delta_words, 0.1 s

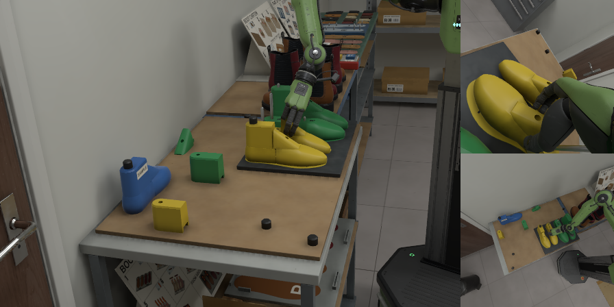R 142 654 1630, -33 94 12, -29 2 -96, 49, tips 15 15 124, 24 79 125, 6 79 125, -10 40 66. Base. Camera 746, -3 41 91, 100 7 0

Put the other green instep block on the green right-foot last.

R left 1 up 10 close 1t500499500i500500500m500500500r500500500 B500500500
